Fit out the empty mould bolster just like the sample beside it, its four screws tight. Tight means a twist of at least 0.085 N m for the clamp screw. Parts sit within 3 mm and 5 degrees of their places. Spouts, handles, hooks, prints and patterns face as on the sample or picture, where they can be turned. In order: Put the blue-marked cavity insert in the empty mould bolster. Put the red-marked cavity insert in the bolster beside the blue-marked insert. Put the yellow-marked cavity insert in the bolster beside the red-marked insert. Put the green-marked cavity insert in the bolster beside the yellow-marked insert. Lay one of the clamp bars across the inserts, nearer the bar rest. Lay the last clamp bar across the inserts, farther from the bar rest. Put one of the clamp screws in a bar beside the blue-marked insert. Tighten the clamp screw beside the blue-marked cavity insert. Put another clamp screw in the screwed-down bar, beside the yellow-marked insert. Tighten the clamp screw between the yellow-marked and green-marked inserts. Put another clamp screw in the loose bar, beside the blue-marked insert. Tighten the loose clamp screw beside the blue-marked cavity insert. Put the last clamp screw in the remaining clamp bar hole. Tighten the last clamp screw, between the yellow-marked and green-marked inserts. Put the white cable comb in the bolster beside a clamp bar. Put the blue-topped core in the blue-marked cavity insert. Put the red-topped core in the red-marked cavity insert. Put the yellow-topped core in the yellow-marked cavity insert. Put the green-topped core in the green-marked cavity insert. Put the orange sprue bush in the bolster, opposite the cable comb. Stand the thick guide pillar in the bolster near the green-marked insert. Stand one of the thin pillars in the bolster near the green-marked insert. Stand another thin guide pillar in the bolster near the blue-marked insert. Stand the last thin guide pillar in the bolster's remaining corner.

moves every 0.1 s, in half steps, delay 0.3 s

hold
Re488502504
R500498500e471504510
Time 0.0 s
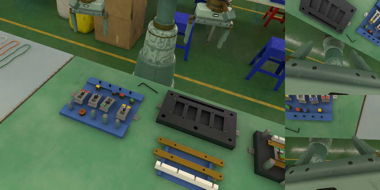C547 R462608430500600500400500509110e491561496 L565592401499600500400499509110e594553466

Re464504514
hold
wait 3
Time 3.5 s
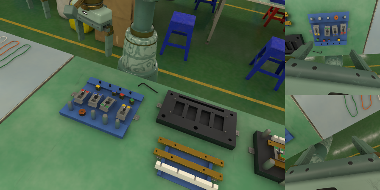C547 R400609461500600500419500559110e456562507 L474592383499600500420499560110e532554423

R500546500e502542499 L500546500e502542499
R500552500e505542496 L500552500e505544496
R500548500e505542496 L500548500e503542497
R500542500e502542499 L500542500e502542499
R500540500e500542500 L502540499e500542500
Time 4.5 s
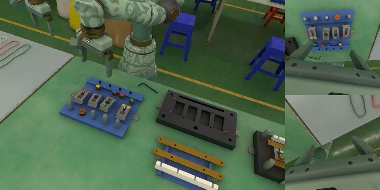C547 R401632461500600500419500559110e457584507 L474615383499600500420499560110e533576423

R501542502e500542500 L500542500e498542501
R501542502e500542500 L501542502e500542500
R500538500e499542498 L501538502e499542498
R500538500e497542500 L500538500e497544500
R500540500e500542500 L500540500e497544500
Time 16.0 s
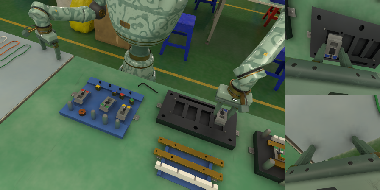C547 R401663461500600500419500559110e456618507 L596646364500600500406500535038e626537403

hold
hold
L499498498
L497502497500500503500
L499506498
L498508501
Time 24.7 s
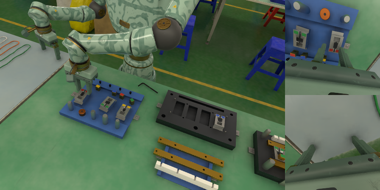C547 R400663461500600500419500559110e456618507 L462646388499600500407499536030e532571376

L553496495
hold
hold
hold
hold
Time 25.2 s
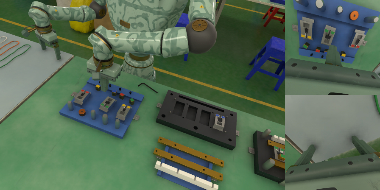C547 R401663461500600500420500559110e456618507 L480642385499600500407499536000e549567370

L493488501500500500540
L479478502500500500540
L454478507500500500540
L430488510500498500500
L418502511
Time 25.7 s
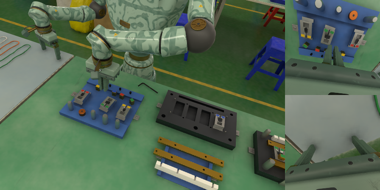C547 R401663461500600500419500559110e456618507 L478640385499600501407499536037e547566370

L418514509
L438528507498498501500
L463540505
L484538503
L493528501
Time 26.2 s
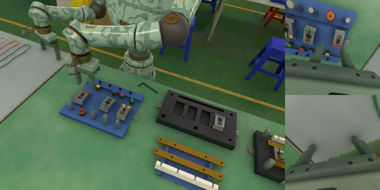C547 R400663461500600500419500559110e456618507 L458641387500600501406499535047e528568376

L498518501
L500510500500500500500
hold
hold
hold
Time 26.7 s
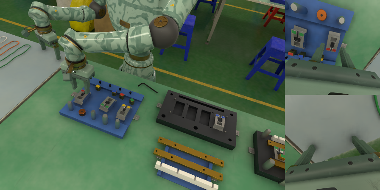C547 R400663461500600500419500559110e456618507 L456648388499600500406499534047e525572380

L501514502
L501528502
L501534502
L500532500
L500526503
L500516500
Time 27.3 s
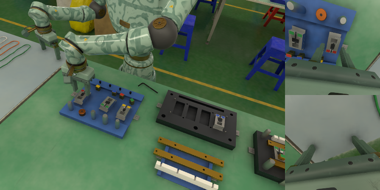C547 R400663461500600500419500559110e456618507 L456653388500600500406499534047e525575381

hold
hold
hold
L501500502500500500460
L500500500500500500460
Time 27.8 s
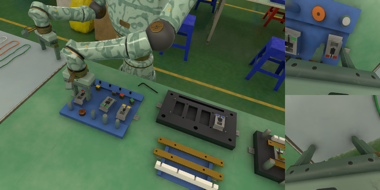C547 R400663461500600500419500559110e456618507 L456658388499600500406499534047e524577383

L500500500500500500463
hold
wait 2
L503478500
L508456501
L532438494
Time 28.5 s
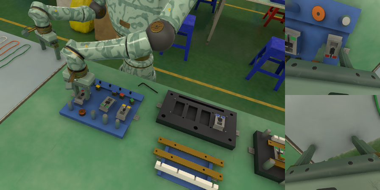C547 R401663461500600500419500559110e456618507 L456658388499600501406499534038e524577383

L562430493
L589444488
L605466485
L611484483
L612492484
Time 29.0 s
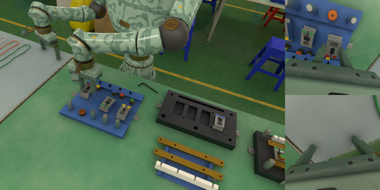C547 R400663461500600500419500559110e456618507 L468644386499600500406499534038e538570373

L613496486
L613496486
L613496486
L612496484
L612496484
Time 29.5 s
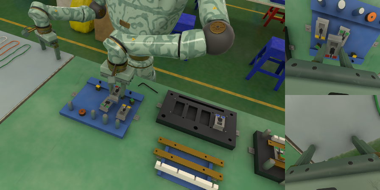C547 R400663461500600500419500559110e456618507 L498643382499600500406499534038e567566369

L613496486
L613496486499502498500
L613496486
L611496485
L612496484
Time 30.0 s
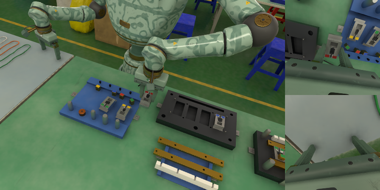C547 R401663461500600500419500559110e456618507 L528643377499600500406499535038e596558376

L612496484
L612496484
L611500485
L608502485
L596508487
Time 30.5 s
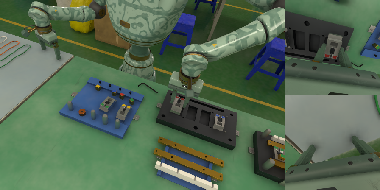C547 R401663461500600500419500559110e456618507 L559643373499600500406499535038e616546390

L580514490
L555518493
L531520497
L512514498
L503506500
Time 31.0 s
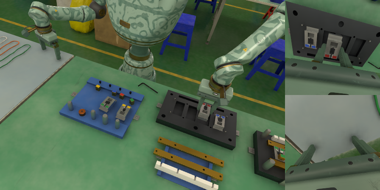C547 R401663461500600500419500559110e456618507 L582647369499600500406499535038e623539399

L501500502502500499500
hold
hold
L498496501
hold
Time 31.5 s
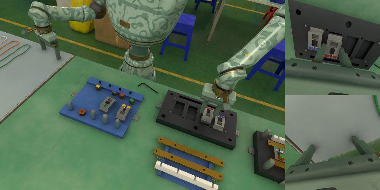C547 R401663461500600500419500559110e456618507 L584650369500600501406500535038e622540398

L497500500498500501500
L497506500
L500506500
hold
L498500501
L498504501
L500508500
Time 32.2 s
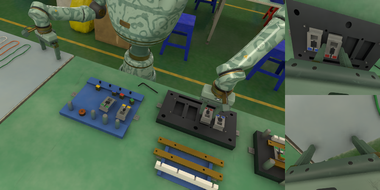C547 R401663461500600500419500559110e456618507 L584651369499600500406499535038e622541397

L500508500
L500506500
L498506501
L500506503
L501506502
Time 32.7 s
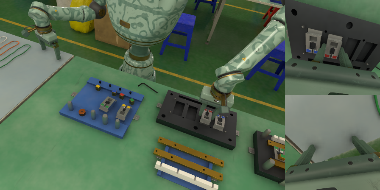C547 R401663461500600500419500559110e456618507 L583654369499600500406499535038e621542396

L501500502
hold
hold
L500496500
hold
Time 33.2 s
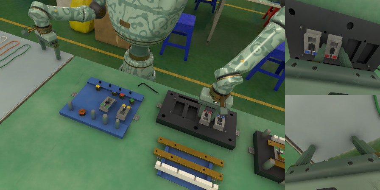C547 R400663461500600500419500559110e456618507 L583655369499600500406499535038e620543395

hold
hold
L500500500500500500510
L500500500500500500508
hold
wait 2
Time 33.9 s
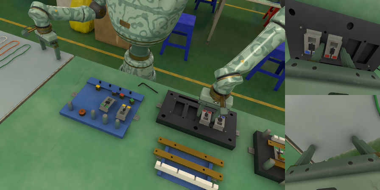C547 R401663461500600500419500559110e456618507 L583655369499600500406499535046e620543395

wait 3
L501496502
L501480502
L498458501
L491434502
L473426502
L429444502
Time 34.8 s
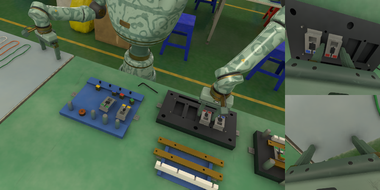C547 R401663461500600500419500559110e456618507 L583652369499600500406499535046e622540397

L388468503
L368486501
L364494503500502500500
L368498504
L368500504e417558436
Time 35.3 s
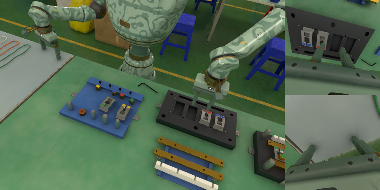C547 R401663461500600500420500559110e456618507 L566638369499600500406499535046e618543393

L368500504e403552438
L368500504
L369506506501502502500
L378512504
L396524504
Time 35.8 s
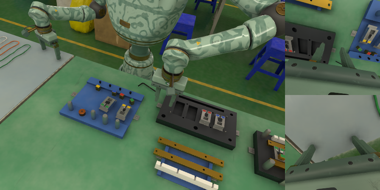C547 R401663461500600500419500559110e456618507 L530638370500600500407500536046e595559376

L420534505498500501500
L451540504
L477538501
L494526500
L500514500
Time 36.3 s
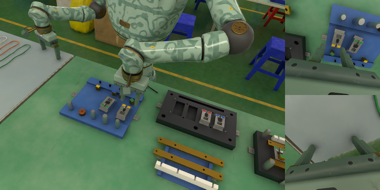C547 R400663461500600500419500559110e456618507 L502644372500600501407500537046e571569371

hold
hold
hold
hold
hold
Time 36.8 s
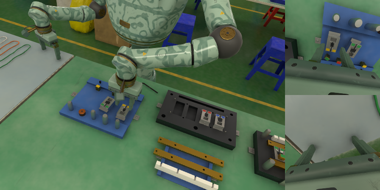C547 R400663461500600500419500559110e456618507 L500649372499600500407499537046e570571372

hold
L501500502
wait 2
L500514500
L500528497
L500532500
L500530500
L500524500
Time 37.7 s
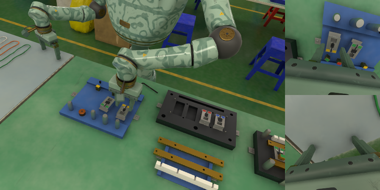C547 R401663461500600500419500559110e456618507 L500652372499600500407499537046e569572372

L500514500
L500506500
hold
hold
L501500502500500500460
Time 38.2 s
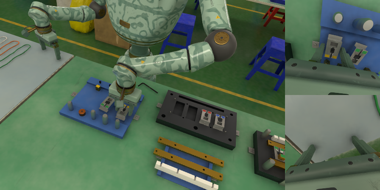C547 R401663461500600500419500559110e456618507 L500658371499600500407499537046e568575373

L501500502500500500460
L501500502500500500490
L501500502500500500490
L501500502500500500490
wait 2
L503480500
L510458499
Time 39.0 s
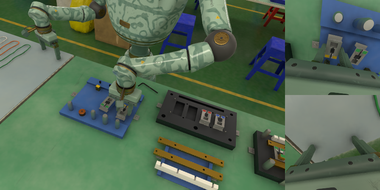C547 R401663461500600500419500559110e456618507 L500658372499600500407499537038e568575374

L533440499
L559434502
L585448504
L600468504
L610484504
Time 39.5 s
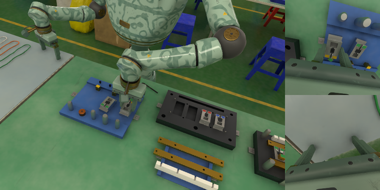C547 R400663461500600500419500559110e456618507 L507647372499600500407499537038e577569372

L610492504500498500500
L609494505
L609496505
L609498505
L608498504
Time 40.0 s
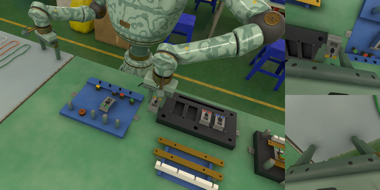C547 R401663461500600500419500559110e456618507 L536643373498600500407499536038e602558380

L602502503502498499500
L592506504
L571512503
L548516501499500498500
L525516502
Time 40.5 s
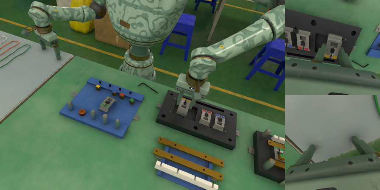C547 R401663461500600500419500559110e456618507 L564645373498600501406498535038e618545392

L510510502
L501504502
L498498501
hold
hold
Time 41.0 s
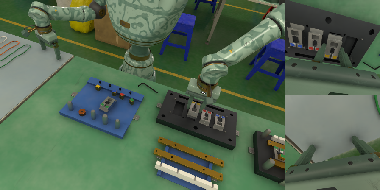C547 R401663461500600500419500559110e456618507 L571649374499600500406499535038e619543394

hold
hold
L498496501
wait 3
L498498501
L498502501
L501506502
L501506502
L500506500
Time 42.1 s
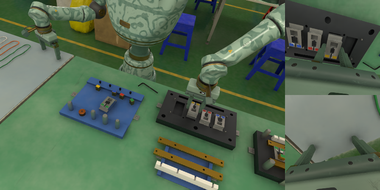C547 R401663461500600500419500559110e456618507 L570650374499600500406499535038e619544393

L500506500
L501506502
L500508503
L498510501
L500506500
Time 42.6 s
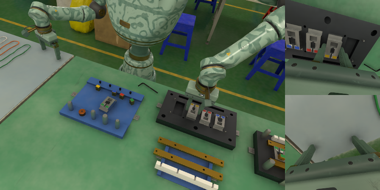C547 R401663461500600500419500559110e456618507 L570652374499600500406499535038e618545393

L500506500
L500506500
hold
hold
L500498500
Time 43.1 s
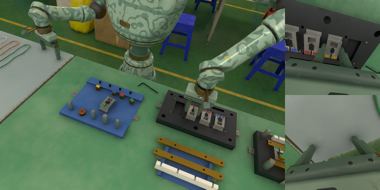C547 R401663461500600500419500559110e456618507 L570655374499600500406499535038e617547392

hold
hold
L498502501500500500510
L498502501500500500508
hold
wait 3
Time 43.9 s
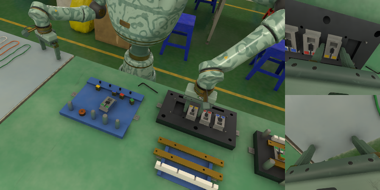C547 R401663461500600500419500559110e456618507 L570655374499600500406499535046e617547392

hold
L501498502
L501490502
L500476500
L497456500
L497438500
L471436503
L427452507
L394472508500502500500
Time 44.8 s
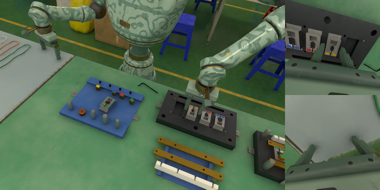C547 R401663461500600500419500559110e456618507 L570648374499600500406499535046e620542394

L380486507500506500500
L377494509500506500500e426560440
L376498508500506500500
L376498508500506500500
L376500511500506500500
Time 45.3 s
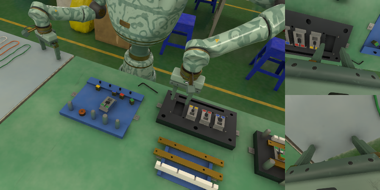C547 R401663461500600500419500559110e456618507 L546639375499600500407499538046e609553384

L377500509498506501500
L378500511
L381502511501504502500
L384508509500506500500
L399516507498506501500
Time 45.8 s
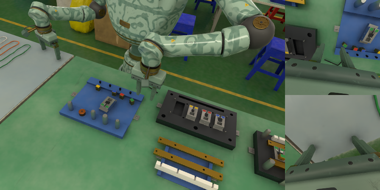C547 R401663461500600500419500559110e456618507 L513639378500600500410500543046e580566372

L417524507
L441530505
L467534501
L487530500
L498518501
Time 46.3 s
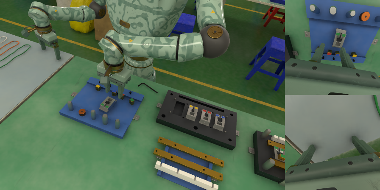C547 R400663461500600500419500559110e456618507 L486643380500600500411500546046e555573372

L500508500
hold
hold
hold
hold
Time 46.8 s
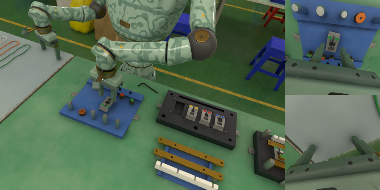C547 R401663461500600500419500559110e456618507 L483649380499600500411499546046e553575373

L503514500
L503528500
L501534502
L500532500
L500526500
L501516502
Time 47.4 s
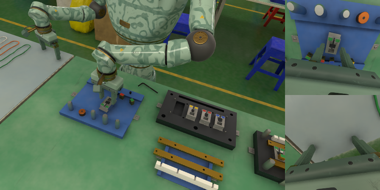C547 R401663461500600500419500559110e456618507 L483654380499600500411499546046e553578374

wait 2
L500500500
hold
L501500502500500500460
L501498502500500500460
L501498502500500500463
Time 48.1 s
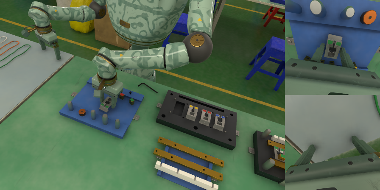C547 R401663461500600500419500559110e456618507 L483658380499600500411499546046e553580376

hold
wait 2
L500478500
L506458500500504500500
L517446499500516500500
L528446500500528500500
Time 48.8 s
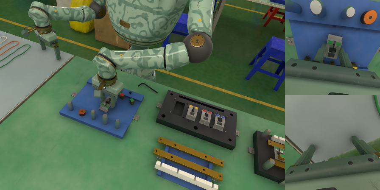C547 R400663461500600500419500559110e456618507 L483658380499600500411499546038e553579375

L533458499500536500500
L531474500500538500500
L528484500500538500500
L527486501500538500500
L528488500500538500500
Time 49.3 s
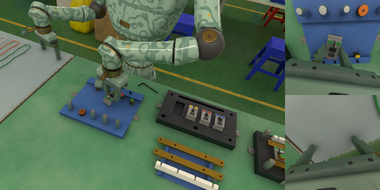C547 R401663461500600500419500559110e456618507 L489646380499600500423499564038e561573372

L528490500500538500500
L528492500500536500500
L528492500500536500500
L530492501500538500500
L530494501499538498500
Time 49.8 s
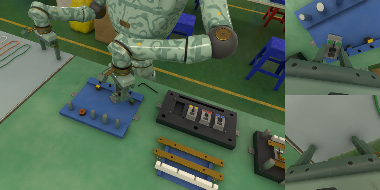C547 R401663461500600500419500559110e456618507 L497644380499600500451499587038e569571372

L530496501499538498500
L528496500500538500500
L528494500500538500500
L528494500500538500500
L530496501500538500500
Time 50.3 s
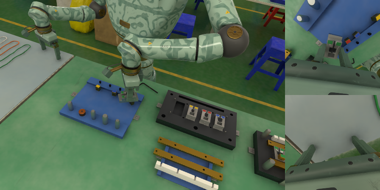C547 R400663461500600500419500559110e456618507 L505643380499600500485499599038e576569372

L530496501500536500500
L530496501500536500500
L528496500500538500500
L528496500500538500500
L528496500500538500500
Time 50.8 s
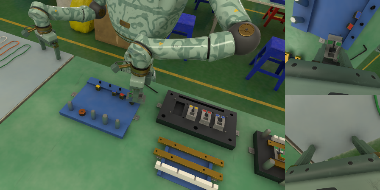C547 R401663461500600500419500559110e456618507 L513643380499600501520499598038e584567374

L530498501499538498500
L530498501500538500500
L530496501500538500500
L530494498500536500500
L528496500500536500500
